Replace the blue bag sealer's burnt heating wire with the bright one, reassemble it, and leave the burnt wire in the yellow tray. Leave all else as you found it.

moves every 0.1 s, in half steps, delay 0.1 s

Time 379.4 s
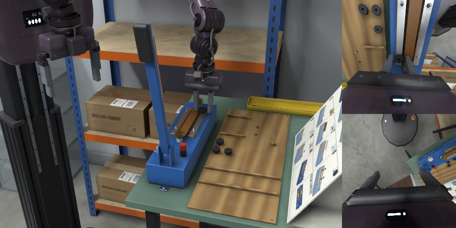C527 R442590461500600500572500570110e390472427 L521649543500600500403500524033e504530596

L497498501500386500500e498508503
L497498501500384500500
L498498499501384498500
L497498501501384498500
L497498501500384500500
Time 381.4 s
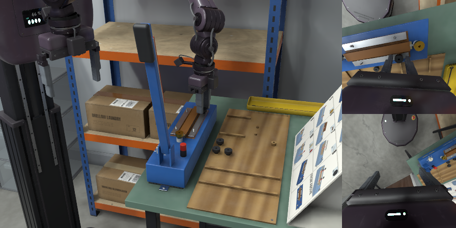C527 R442590460500600500572500570110e391472427 L521649543500600500546500589033e503531597

L497498501500392500500
L498498499500434500500
hold
hold
L497498501500500500500
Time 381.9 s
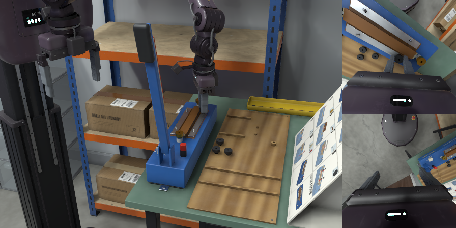C527 R442590460500600500572500570110e391472427 L521649543500600500484500599023e502532598

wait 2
L497498501501550498500
L497498501501600498500
L497498501500614500500
L498498499500616500500
L498498499500616500500
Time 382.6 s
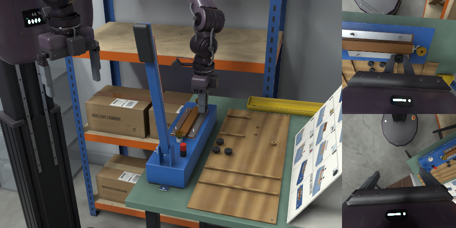C527 R442590460500600500572500570110e391472427 L521649543500600500543500590023e503531597

L498498499500616500500
L498498499500616500500e503506499
L498498499500616500500
L498498499500616500500
L497498501500616500500
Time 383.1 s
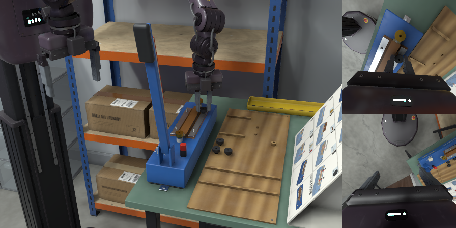C527 R442590461500600500572500570110e391472427 L521649543500600500600500501023e503531597

L497498501500616500500
L497498501500616500500
L497498501500616500500
L497498501500616500500
L497498501500616500500e498504503
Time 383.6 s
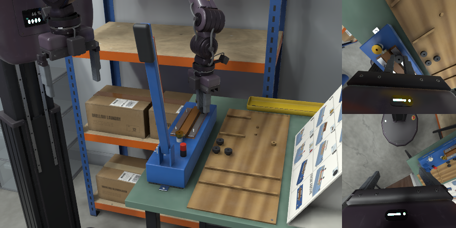C527 R442590460500600500572500570110e391472427 L521649543500600500544500410023e503531597

L497498501500616500500
L497498501500616500500
L497498501500616500500
L497498501500616500500
L497498501500618500500
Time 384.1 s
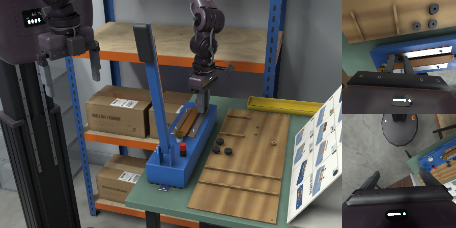C527 R442590460500600500572500570110e391472427 L521649543500600500438500421023e503531597

L497498501500616500500
L497498501500616500500
L497498501500616500500
L497498501500612500510
L497498501500594500500e499506502
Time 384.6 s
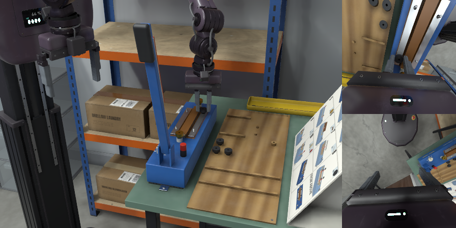C527 R442590460500600500572500570110e391472427 L521649543500600500402500522023e504530596

L497498501500566500500
L497498501500510500500
L497500501502456501500
L498500499500418500500
L498498499500394500500
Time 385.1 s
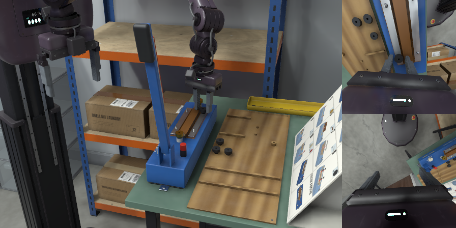C527 R442590461500600500572500570110e391472427 L521649543500600500415500552033e504530596

L496498500500384500500
L496498500500384500500
L497498501500384500500
L499498502500384500500
L497498501500384500500
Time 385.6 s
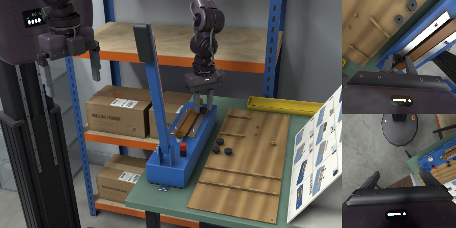C527 R442590460500600500572500570110e391472427 L521649543500600500414500449033e504530596

L497498501501384498500
L497498501501384498500e498508503
L497498498500384500500
L498498499500384500500
L497500501500384500500
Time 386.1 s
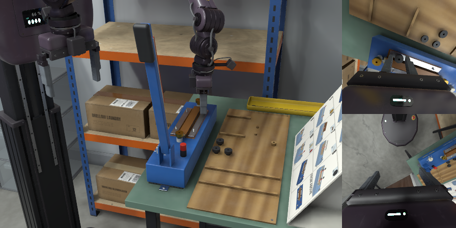C527 R442590460500600500572500570110e391472427 L521649543500600500508500400033e503531597

L498498499500384500500
L497498501500384500500
L497498501500382500500
L497498501500384500500
L497498501500384500500
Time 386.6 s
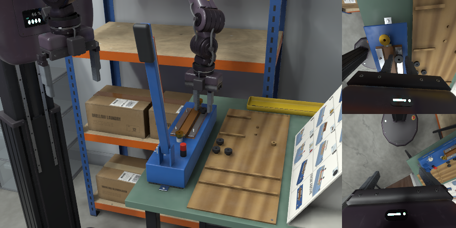C527 R442590460500600500572500570110e391472427 L521649543500600500593500465033e503531597

L497498501500384500500
L497498501500384500500e498508503
L498498499500384500500
L498498499500384500500
L496500500502384501480
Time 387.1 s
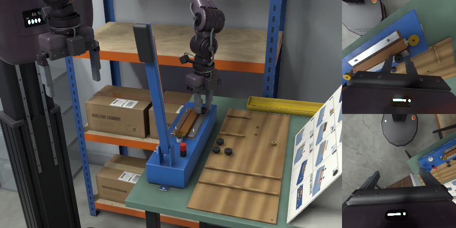C527 R442590460500600500572500570110e391472427 L521649543500600500572500569033e502532598

L497498498500384500500
L498498499500394500500
L497498501500434500500
hold
L497498501500496500500
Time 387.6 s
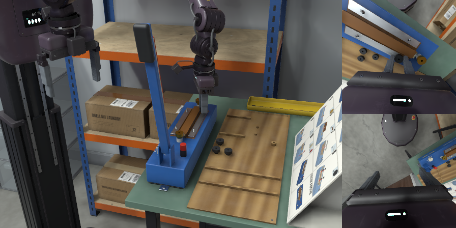C527 R442590460500600500572500570110e391472427 L521649543500600500486500599024e503532597

hold
hold
hold
L497498501500550500500
L497498501500600500500
L497498501500616500500
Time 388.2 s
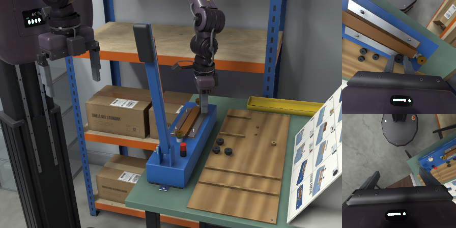C527 R442590460500600500572500570110e391472427 L521649543500600500499500600024e503532597

L497498501500616500500e498502503
L497498501500616500500
L497498501500616500500
L497498501500618500500
L497498501500616500500
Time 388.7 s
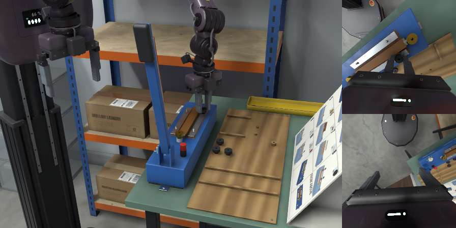C527 R442590460500600500572500570110e390472427 L521649543500600500590500544024e503532597

L497498501500616500500
L497498501500616500500
L497498501500616500500
L497498501500616500500
L497498501500616500500e498504503
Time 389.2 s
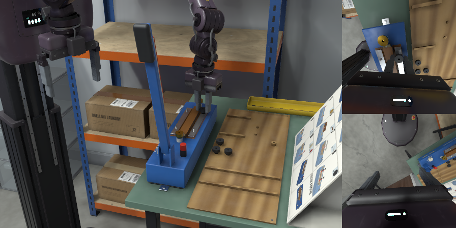C527 R442590460500600500572500570110e391472427 L521649543500600500578500438024e503531597

L497498501500616500500
L497498501500616500500
L497498501500616500500
L497498501500616500500
L497498501500616500500
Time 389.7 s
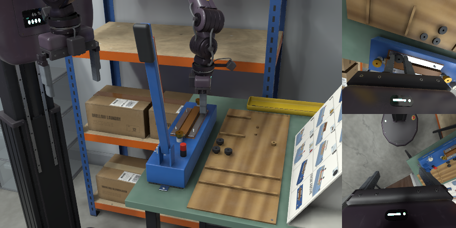C527 R442590460500600500572500570110e391472427 L521649543500600500478500402024e503531597

L497498501500616500500
L497498501500616500500
L498498499500616500500
L498498499500616500500
L498498499500616500500e502506501
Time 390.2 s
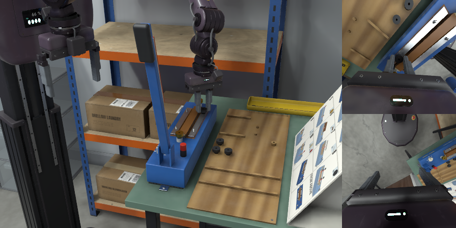C527 R442590460500600500572500570110e391472427 L521649543500600500403500477024e504530596

L497498501500612500510
L497498501500594500509
L497498501500566500500
L497498501500510500500
L497498501500456500500
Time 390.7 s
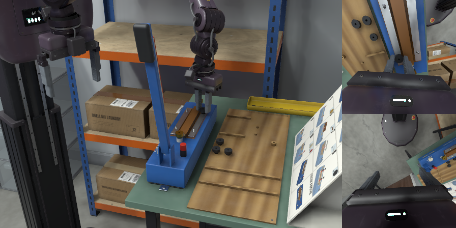C527 R442590460500600500572500570110e391472427 L521649543500600500423500564024e504530596

L498498499500418500500
L498498499501394498500
L497498498501386498500
L496498500500384500500
L497498501500384500500e499506502
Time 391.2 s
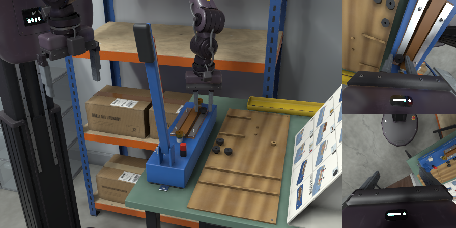C527 R442590461500600500572500570110e391472427 L521649543500600500400500492033e504530596

L499498502500384500500
L497498501501384498500
L497500501501384498500
L496500500500384500500
L496498500500384500500
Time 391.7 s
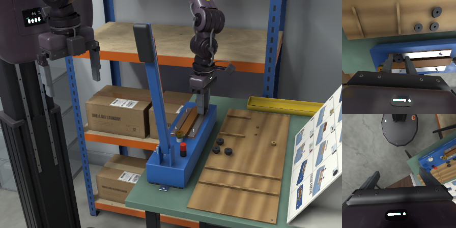C527 R442590461500600500572500570110e391472427 L521649543500600500464500407033e504531596

L497498501500384500500
L497498501500384500500e499508502
L497498501501384498500
L498498499501384498500
L497498501500384500500
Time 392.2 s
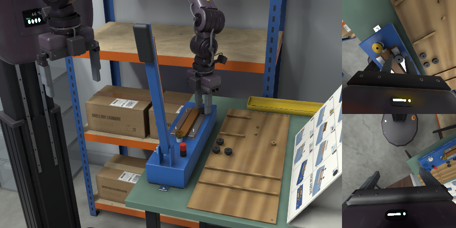C527 R442590461500600500572500570110e391472427 L521649543500600500569500427033e503531597

L498498499500384500500
L498498499500384500500
L497498501500384500500
L497498501500384500500
L498498499500384500500e498508503
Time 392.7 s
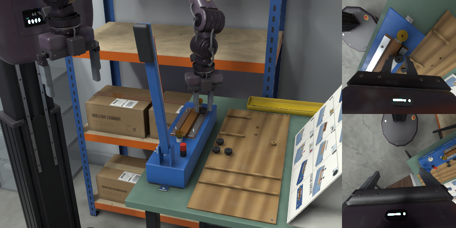C527 R442590460500600500572500570110e391472427 L521649543500600500595500530033e503531597

L498498499500384500500
L497498501500384500480
L495500501500384500500
L497498501501392498500
L498498499500434500500
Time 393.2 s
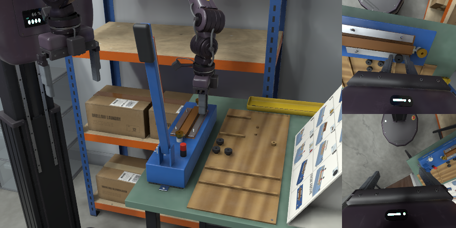C527 R442590460500600500572500570110e390472427 L521649543500600500514500599033e503532597

L498498499500478500500
hold
hold
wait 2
L497498501500550500500
L497498501500600500500
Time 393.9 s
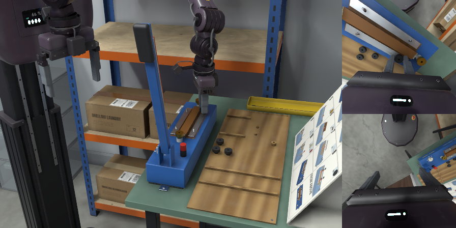C527 R442590460500600500572500570110e391472427 L521649543500600500484500599024e503532597

L497498501500616500500
L497498501500616500500
L497498501500616500500
L497498501500616500500e498502503
L497498501500616500500
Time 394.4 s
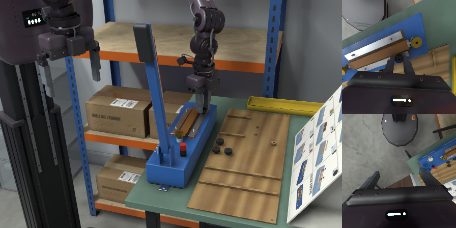C527 R442590460500600500572500570110e391472427 L521649543500600500578500563024e503531597

L497498501500616500500
L497498501500616500500
L497498501500616500500
L497498501500616500500
L497498501500616500500
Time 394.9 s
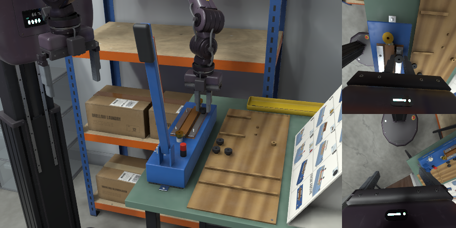C527 R442590460500600500572500570110e390472427 L521649543500600500590500457024e503531597

L497498501500616500500
L497498501500616500500
L497498501502616501500e502508501
L497498501500616500500
L497498501500616500500
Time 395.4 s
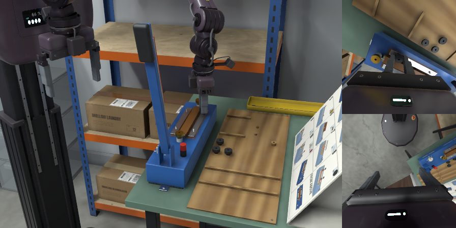C527 R442590460500600500572500570110e391472427 L521649543500600500500500400024e503531597

L497498501500616500500
L497498501500616500500
L497498501500616500500
L497498501500616500500
L497498501500618500500
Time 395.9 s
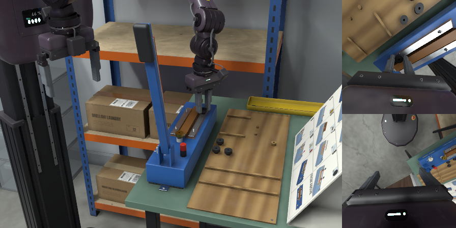C527 R442590460500600500572500570110e391472427 L521649543500600500410500456024e504530596

L497498501500616500500
L497498501500612500510
L497498501500594500500e498504503
L497498501500564500500
L497498501500510500500
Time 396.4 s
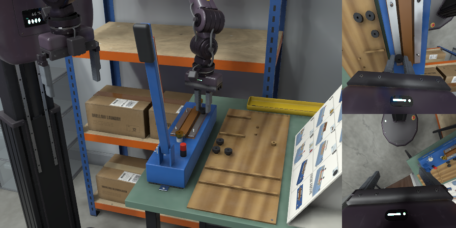C527 R442590460500600500572500570110e391472427 L521649543500600500417500556024e504530596

L497498501500456500500
L498498499498418499500
L498498499500394500500
L498498499500386500500
L498498499501384498500
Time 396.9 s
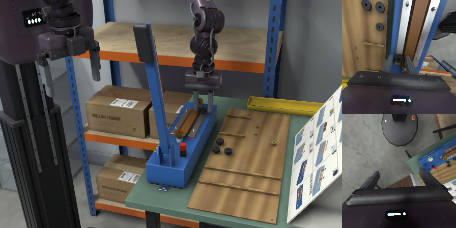C527 R442590461500600500572500570110e391472427 L521649543500600500401500514034e504530596

L496500500500382500500
L496498500500384500500
L497498501500384500500
L498498499501384498500
L497498501501384498500e498508503
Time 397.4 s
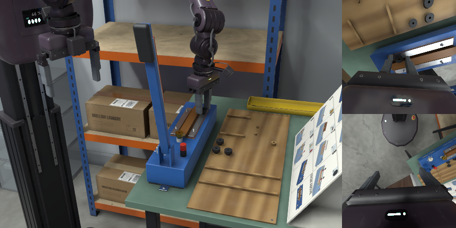C527 R442590460500600500572500570110e391472427 L521649543500600500444500417034e504530596

L498498499500384500500
L497498501500384500500
L496500502500384500500
L497498501500384500500
L497498501500384500500
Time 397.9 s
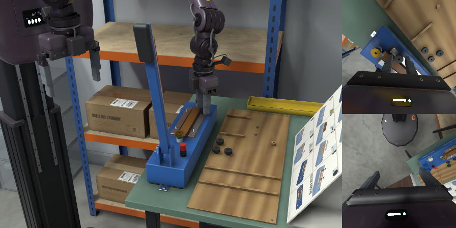C527 R442590460500600500572500570110e391472427 L521649543500600500551500414034e503531597

L497498501500384500500
L497498501500384500500
L498498499500384500500
L498498499500384500500
L497498501500384500500e498508503
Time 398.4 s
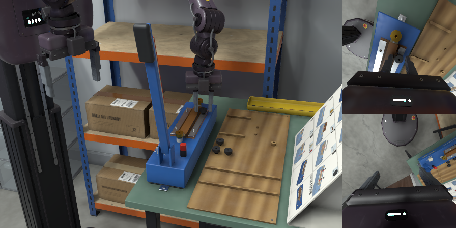C527 R442590460500600500572500570110e391472427 L521649543500600500600500508034e503531597

L497498501500384500500
L498498499500384500500
L496500500500384500479
L497500498500384500500
L497498501500392500500
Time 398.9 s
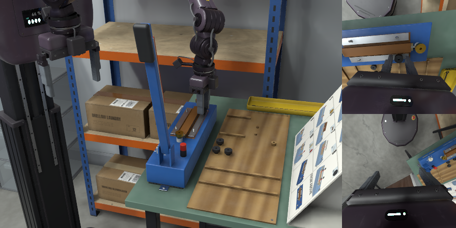C527 R442590461500600500572500570110e391472427 L521649543500600500536500593034e503532597

L497498501500434500500
L497498501500478500500
L497498501500496500500
hold
hold
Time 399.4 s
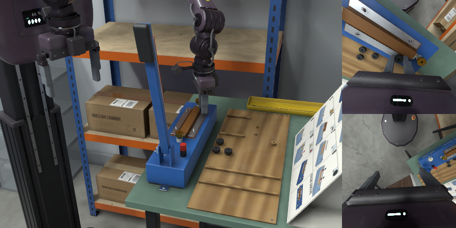C527 R442590460500600500572500570110e391472427 L521649543500600500484500599024e503532597

hold
L497498501500550500500
L497498501500600500500
L497498501500612500500
L497498501500610500500e502508501
L497498501500610500500
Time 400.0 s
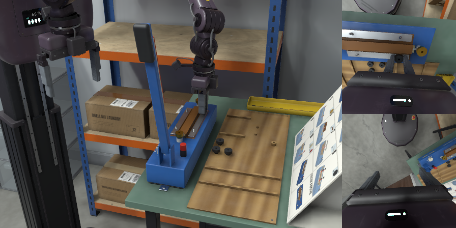C527 R442590460500600500572500570110e391472427 L521649543500600500542500591024e503531597

L497498501500610500500
L497498501500612500500
L497498501500612500500
L497498501500610500500
L497498501500610500500
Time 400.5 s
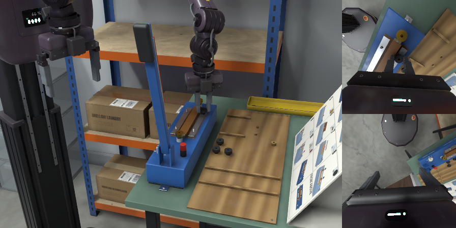C527 R442590460500600500572500570110e391472427 L521649543500600500600500507024e503531597

L497498501500610500500
L497498501500610500500
L497498501500610500500
L497498501500610500500
L497498501500610500500e503506499
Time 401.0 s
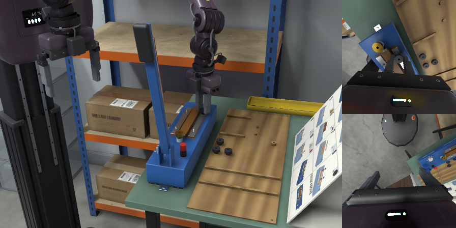C527 R442590460500600500572500570110e391472427 L521649543500600500554500416024e503531597

L497498501500610500500
L497498501500610500500
L497498501500612500500
L497498501500612500500
L497498501500610500500
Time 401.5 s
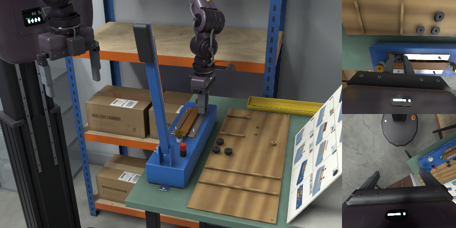C527 R442590460500600500572500570110e391472427 L521649543500600500453500412024e504531596

L497498501500612500500
L498498499500608500500
L498498499498584499500
L498498499498556499500e499506502
L498498499500530500500
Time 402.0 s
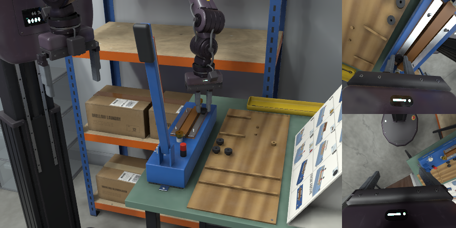C527 R442590461500600500572500570110e391472427 L521649543500600500401500488023e504530596

hold
hold
L497498501500502500511
hold
hold
hold
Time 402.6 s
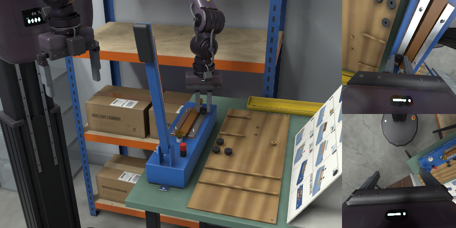C527 R442590460500600500572500570110e391472427 L521649543500600500400500500023e504531596

hold
hold
hold
hold
L498474499500494500500
L502454489500482500500
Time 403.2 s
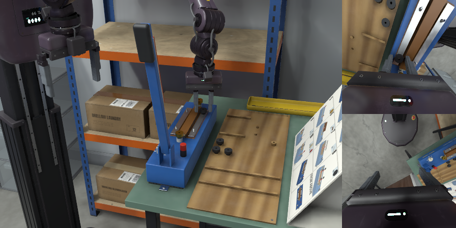C527 R442590460500600500572500570110e391472427 L521649543499600500400499501034e504530596

L516456456501458498500
L533470420501436498500
L545486399500428500500
L549498392500428500500
L548512394500424500500
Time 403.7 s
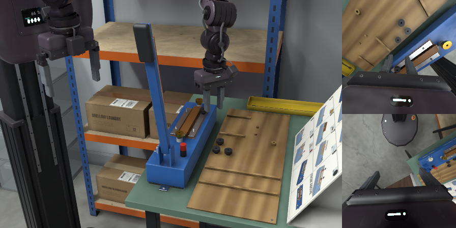C527 R442590460500600500572500570110e391472427 L529641524500600500412500452034e510537591

L541528406500420500500
L524554438501424498500
L508578470501434498500
L500572493498454499500
L499550502498474499500
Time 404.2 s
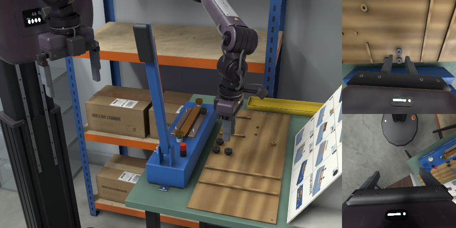C527 R442590460500600500572500570110e391472427 L537655506499600500463500407034e520553571

L498524503
hold
L497498501501500498500
hold
hold
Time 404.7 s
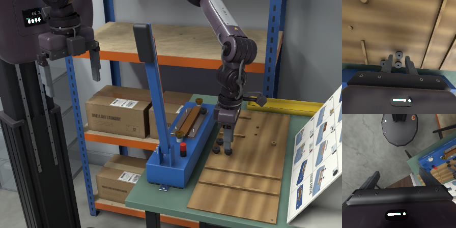C527 R442590460500600500572500570110e391472427 L537660507500600500470500405034e520556570

L498512499
L498524499
L497524501
L497520501
L496512500
